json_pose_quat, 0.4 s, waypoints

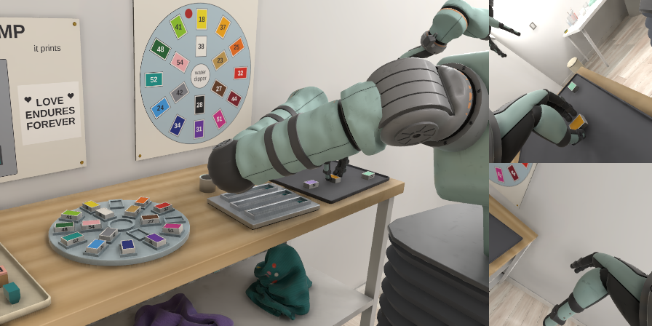R 506 -269 1009, 0 0 -100, 100 0 0, 81, tips 13 -10 103, 18 89 104, 3 90 105. L 450 11 823, 1 -4 -100, -15 99 -4, 25, tips 13 -21 105, 18 -58 105, 4 -58 105. Base. Camera -345 805 1199, 79 -53 -31, -55 -84 5
{"right": {"position": [0.506, -0.269, 1.009], "rotation": [0.002, -0.707, -0.707, 0.000], "gripper": 0.081, "thumb": [0.013, -0.010, 0.103], "index": [0.018, 0.089, 0.104], "middle": [0.003, 0.090, 0.105]}, "left": {"position": [0.450, 0.011, 0.823], "rotation": [0.004, -0.075, 0.997, -0.022], "gripper": 0.025, "thumb": [0.013, -0.021, 0.105], "index": [0.018, -0.058, 0.105], "middle": [0.004, -0.058, 0.105]}, "base": [0.000, 0.000, 0.000]}

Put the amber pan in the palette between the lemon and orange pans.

{"left": {"position": [0.450, 0.011, 0.818], "gripper": 0.001, "thumb": [0.013, -0.027, 0.105], "index": [0.018, -0.051, 0.105], "middle": [0.004, -0.053, 0.105]}}
